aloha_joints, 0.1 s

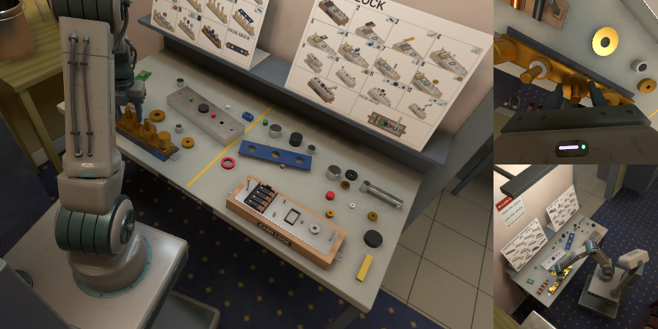R joints -14 24 17 115 -10 42 -162, 453 207 59, 0 0 -100, 33 -94 0, 49. Torso joints 486. Base. Camera -171 -319 745, 65 15 -75, 34 -94 11
[-0.245, 0.420, 0.290, 2.014, -0.179, 0.731, -2.830, 0.44, 0.486, 0.000, 0.000, 0.000]

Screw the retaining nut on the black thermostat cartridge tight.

[-0.242, 0.421, 0.295, 2.014, -0.182, 0.732, -2.850, 0.35, 0.486, 0.000, 0.000, 0.000]
